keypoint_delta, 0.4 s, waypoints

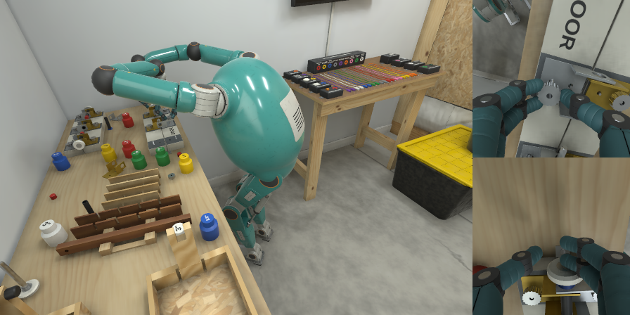R -524 520 1308, -2 100 2, 93 1 36, 19, tips 0 -19 146, 12 18 147, -12 17 146. L -375 507 1115, -1 100 1, -82 0 -57, 17, tips 0 17 145, 12 -17 146, -12 -16 146. Base. Camera 1443, -4 57 82, 100 7 0

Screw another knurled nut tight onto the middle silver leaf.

R500500500496500498504500501t500500500i500501500m500500500 L500501496513500508489499492t500492497i500508497m500508497 B500500500
